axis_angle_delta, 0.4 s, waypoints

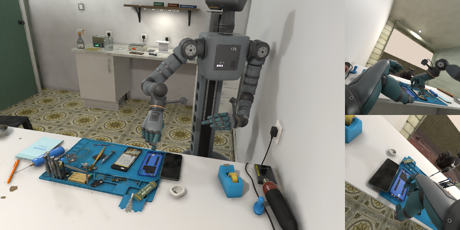R 426 -376 43, -2 1 -100, 94 -33 -2, 34, tips 16 13 114, 16 80 112, 6 44 75, -10 40 66, -22 39 60. L 371 -156 116, 4 -99 -14, -80 5 -60, 84, tips 15 2 125, 21 -96 125, 4 -96 125, -12 -97 122, -28 -97 106. Camera 1206 -467 558, -88 17 -43, 16 99 5

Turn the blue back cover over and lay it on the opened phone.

right position: -0.1 0.0 -0.9; rotation: -0.55 -0.84 -0.02 0.6; gripper: 1.3; thumb: 0.2 1.5 -0.7; index: 0.1 -1.3 -0.5; middle: 0.0 0.0 -0.1; ring: 0.0 0.0 0.0; little: 0.0 0.0 0.0
left position: 0.0 0.0 0.0; gripper: 8.3; thumb: 0.0 0.0 0.0; index: 0.0 0.0 0.0; middle: 0.0 0.0 0.0; ring: 0.0 0.0 0.0
